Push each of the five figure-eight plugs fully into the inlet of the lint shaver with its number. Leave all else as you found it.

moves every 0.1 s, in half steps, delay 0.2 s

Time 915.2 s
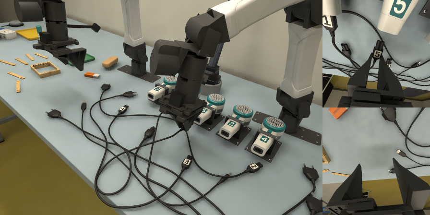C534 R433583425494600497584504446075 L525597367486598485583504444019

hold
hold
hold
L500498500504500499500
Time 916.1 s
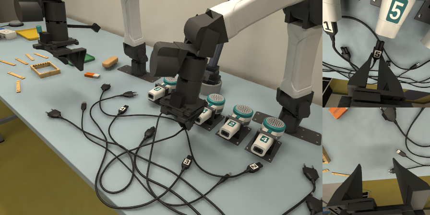C534 R433583425494600497584504446075 L525597368490599489583503444019

L503498503
L508496510502502499500
L508496510
L510496509500502500500
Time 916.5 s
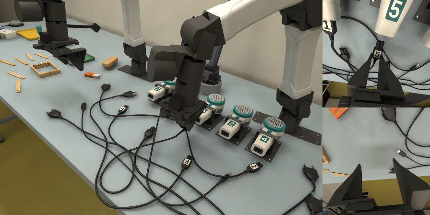C534 R433583425494600497584504446075 L525597368491599492583502444019

hold
L503492508501502502500
hold
hold
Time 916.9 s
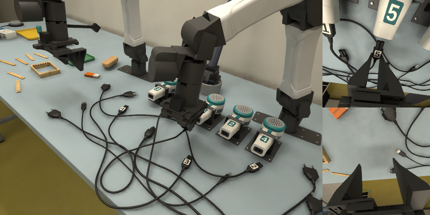C534 R433583425494600497584504446075 L526598369492599492582502443019

L505492509501504502500
L507492514
L511492517501506502500
L509494518
L508496516500504500500
L505496515
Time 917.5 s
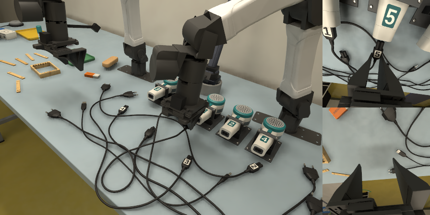C534 R433583425494600497584504446075 L527597370492599492581502442019

R496498501499498503500
L508496510502502499500
L519496518507502495500
L531496527509502490500
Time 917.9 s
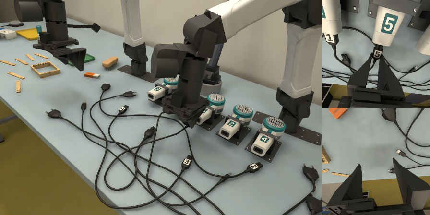C534 R433583425493600496585504447075 L528597372492599492581502441019

L531496527509502490500
hold
hold
L542494534510502488500
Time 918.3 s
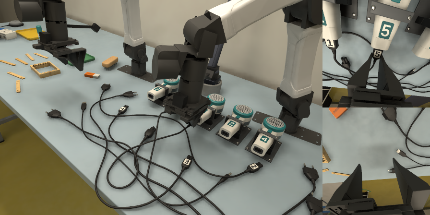C534 R433583425493600496585504447075 L530597374495600494580501440019

L567492555518502479500
L592490573526504467500
L620486590535506451500
L648478610546506439500
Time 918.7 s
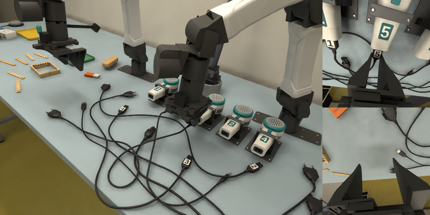C534 R433583425493600496585504447075 L531597375494600495580502440019

L675468626554504425500
L699456643562504414500
L716442656569504403500
L719438657570504400500
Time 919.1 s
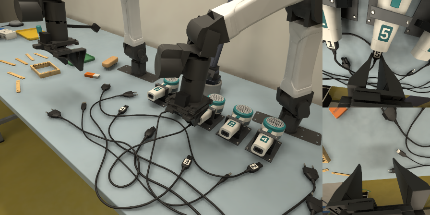C534 R433583425493600496585504447075 L532597376495600496580501440019

L715440654569504403500
L693450638562502414500
L667464620556504424500
L642474604547504436500
L618482589538504448500
L592488573530504459500
L568494554521504471500
L543496536515502482500
L519496517506502494500
L490494497498500505500
L472492482490498512500
L482492492495500508500
L495494504499500503500
L498494505500500500500
hold
hold
L500500500500500500500
hold
hold
hold
L501500502500500500517
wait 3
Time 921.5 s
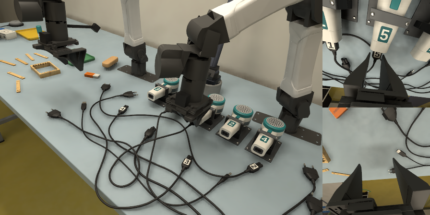C534 R433583425493600496585504447075 L531598374493600494581502441036

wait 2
L495480498499500503496
L490462491499500504500
L485456476497498503500
L482464456493494505500
L479476429488488507500
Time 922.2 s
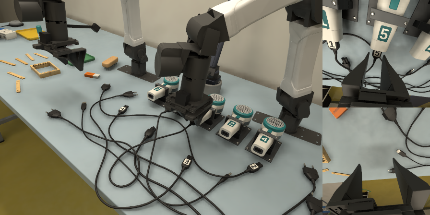C534 R433583425493600496585504447075 L530594373493600494581502441032

L475490409484484510500
L475498396481482511500
L478504393481480511500
L489518406483482506500
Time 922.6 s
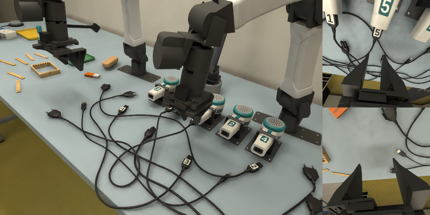C534 R433583425493600496585504447075 L526590361489598486585502448032

L498532424486486503500
L501542449490490502500
L502546471
L506544487
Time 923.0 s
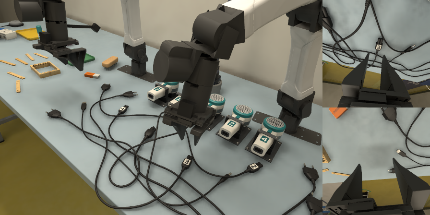C534 R433583425493600496585504447075 L524594345486596474591502458032

L506536494
L509524495
hold
hold
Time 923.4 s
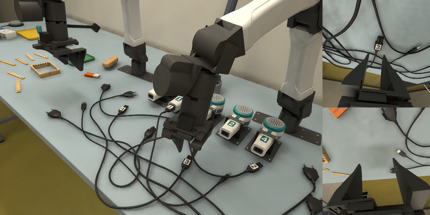C534 R433583425493600496585504447075 L524599344486595474591502459032

hold
L504524494
L504538492
L506546494
L509544495
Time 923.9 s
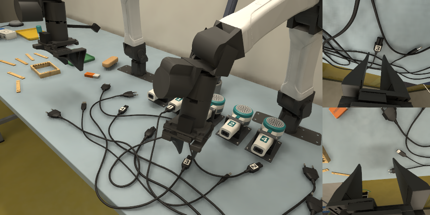C534 R433583425493600496585504447075 L524600344486595474591502459032

L508536493
L508528493
L507520495
hold
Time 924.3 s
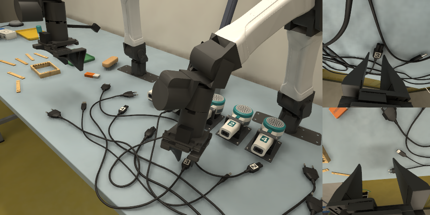C534 R433583425493600496585504447075 L524606343486595474591502459032

hold
L508514497501500496468
hold
L509514497
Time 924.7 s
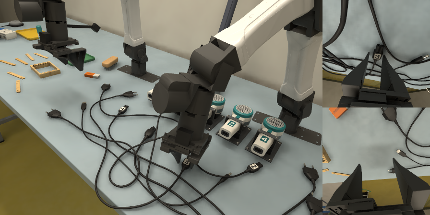C534 R433583425493600496585504447075 L524606343486595474591502459030

hold
L507510495
L502492493498500501500
L495472491497500503500
L495458491
L495450491
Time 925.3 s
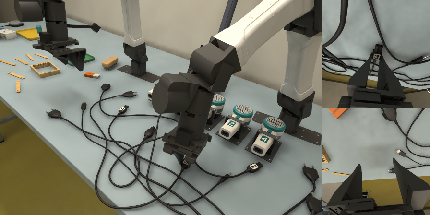C534 R433583425493600496585504447075 L524605343486596474591502459019

L493448492496500506500
L493454492
L495464491
hold
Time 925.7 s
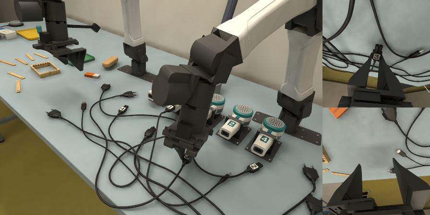C534 R433583425493600496585504447075 L523600343485595474591503459019

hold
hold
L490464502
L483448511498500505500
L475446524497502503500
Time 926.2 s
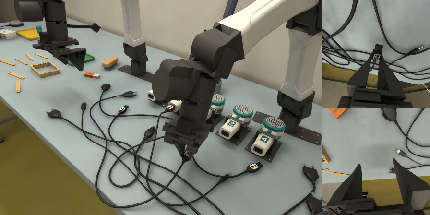C534 R433583425493600496585504447075 L523598343485595474591502458019

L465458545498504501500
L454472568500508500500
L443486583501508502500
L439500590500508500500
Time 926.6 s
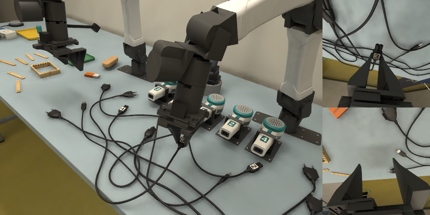C534 R433583425493600496585504447075 L516590353483595474589504455019

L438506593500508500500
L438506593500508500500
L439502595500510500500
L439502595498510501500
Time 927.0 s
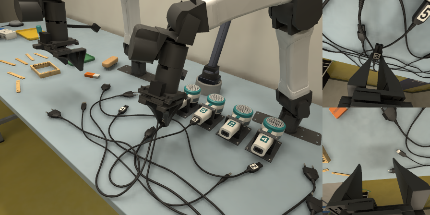C534 R433583425493600496585504447075 L505591370481595476587505450019

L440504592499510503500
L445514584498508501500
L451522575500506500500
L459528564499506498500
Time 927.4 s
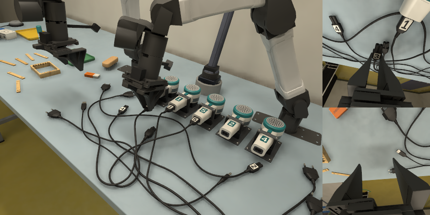C534 R433583425493600496585504447075 L494592386478595478583506445019

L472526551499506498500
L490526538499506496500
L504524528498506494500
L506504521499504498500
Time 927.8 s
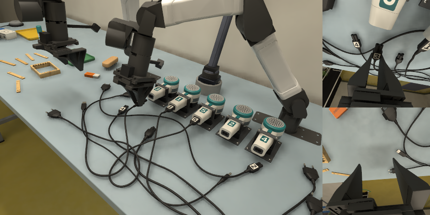C534 R433583425493600496585504447075 L490596395478595479581506442019

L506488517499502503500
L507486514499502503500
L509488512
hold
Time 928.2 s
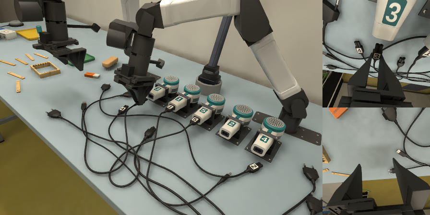C534 R433583425493600496585504447075 L491596398478595479580505440019

L499482504499500504500
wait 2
L501480508499502504500
L505478513
L509480518499504504500
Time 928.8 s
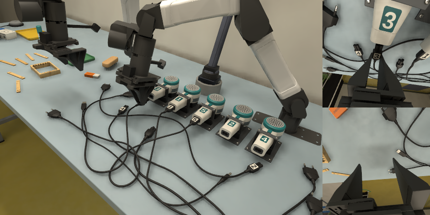C534 R433583425493600496585504447075 L492596399479596480579505439019

L512482517499504503500
L512486515
L509488512501502502500
L507490508
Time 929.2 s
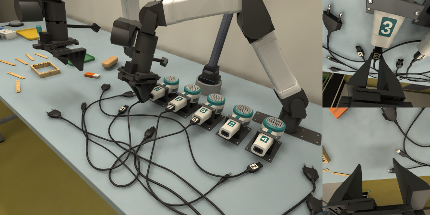C534 R433583425493600496585504447075 L493595401478595480578505438019

L507490508501502502500
L515490518503504497500
L523492528506506494500
L525492529508506493500
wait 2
L520500525
L515508522507504491500
L513510523
L511510524
L510512526
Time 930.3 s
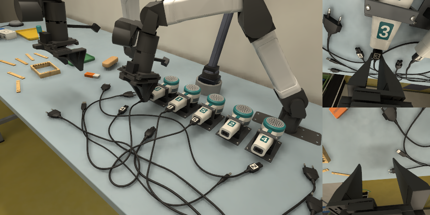C534 R433583425493600496585504447075 L494596402479596481578504437019

L510514528
L520510531509504490500
L529506534512506487500
L531508533512506485500
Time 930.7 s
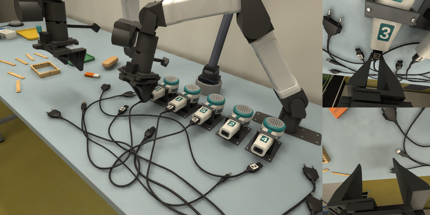C534 R433583425493600496585504447075 L494596402480596481578504437019

hold
hold
L522506524
hold
hold
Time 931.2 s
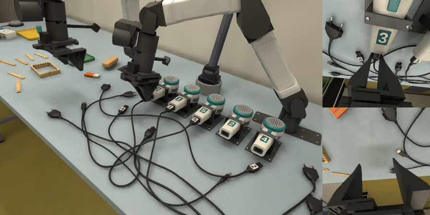C534 R433583425493600496585504447075 L496596404482597483577503436019

L546500545512506485500
L573494567515508477500
L600494589524510466500
L630494612534516452500
L662490637541522438500
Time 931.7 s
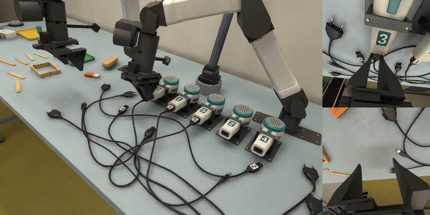C534 R433583425493600496585504447075 L497596405482597483578504437019

L690484654549524425500
L697482656550524422500
L694482653
L667490633544520433500
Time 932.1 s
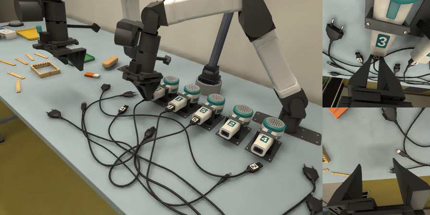C534 R433583425493600496585504447075 L498596406483597484578503437019

L634498611535516445500
L605500590527514458500
L576500568519512470500
L546500545512508481500
L518498521504504494500
L492492496498498505500
L472486476492496513500
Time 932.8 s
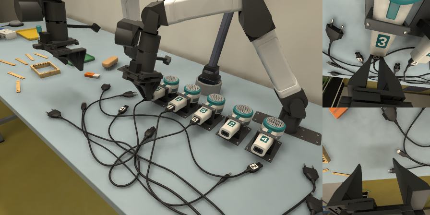C534 R433583425493600496585504447075 L497596405481597482578503438019

L482488485495498508500
L494490500499500504500
L494490502
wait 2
L494490500499500504517
hold
L494490502
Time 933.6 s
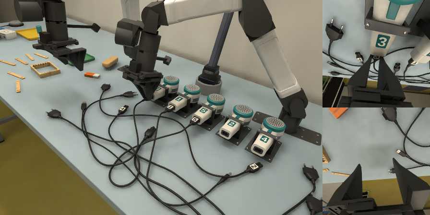C534 R433583425493600496585504447075 L496596404481596481578503438036

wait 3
L492466495
L493446488502500506500
L508442476503502503500
L532458459502504499500
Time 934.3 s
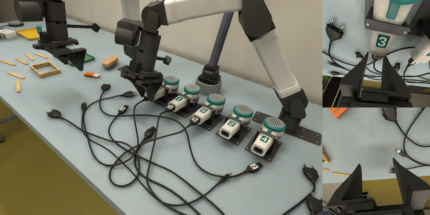C534 R433583425493600496585504447075 L496593404480596481578504438036

L554470442502508499500
L571482432502512499500
L581492424504514499500
L585500422504514499500
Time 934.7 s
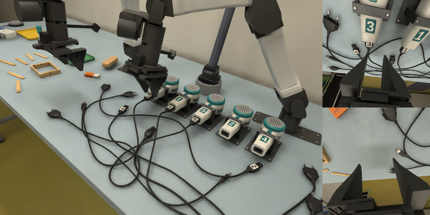C534 R433583425493600496585504447075 L504588394481597483576503435036

L591504422503514497500
L594506425503514497500
L594506425505514496500
L594504425505516496500
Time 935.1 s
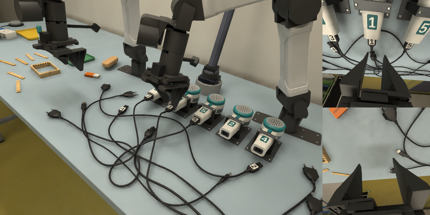C534 R433583425493600496585504447075 L521589379483597486570502428036

L593502423503516497500
L596502425503514497500
L598502424505514496500
L597502427506514494500
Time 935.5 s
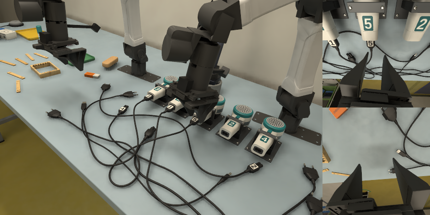C534 R433583425493600496585504447075 L536590366485598488564501423036

L596502429506514494500
L593504434506514494500
L583514440507514495500
L567526450505512496500
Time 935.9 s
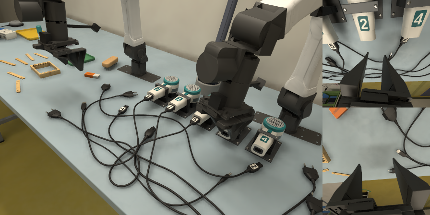C534 R433583425493600496585504447075 L556591350489599493556500417036

L544538469
L524544485
L511540496
L505530502504502499500
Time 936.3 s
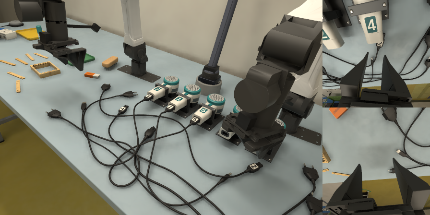C534 R433583425493600496585504447075 L564596343490599494552500414036

L503520503
hold
hold
hold
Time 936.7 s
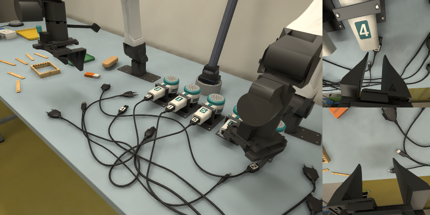C534 R433583425493600496585504447075 L565599342490599494551500414036

L503522503
L506534504
L506542504
L504538505502500499500
L501532504
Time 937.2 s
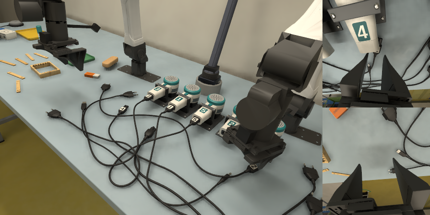C534 R433583425493600496585504447075 L566603342491599494551500414036

L501524504
hold
hold
hold
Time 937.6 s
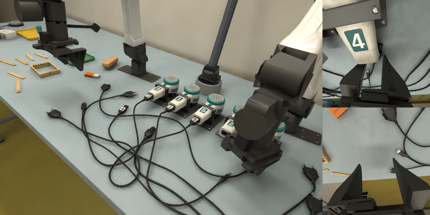C534 R433583425493600496585504447075 L565607342491599494551500414036

L504508505504500499464
hold
L503508503
hold
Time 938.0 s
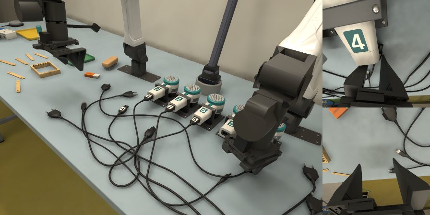C534 R433583425493600496585504447075 L565607343490599495551500414019

L503506501
L497498497500500500500
L490488491
L486478484
L485468482
L488462485497500503500
L491460488495500504500
